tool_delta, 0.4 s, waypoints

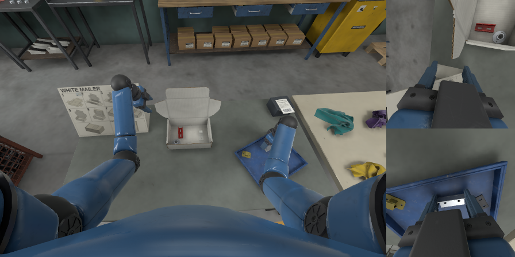R 439 822 400, 0 100 0, 89 0 45, 64. L -237 644 552, 25 92 30, 4 29 -95, 63. Base. Head 0 58. Camera 841, 0 85 53, 100 0 0

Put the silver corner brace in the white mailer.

R502497483500500500490 L500501500 B500500500
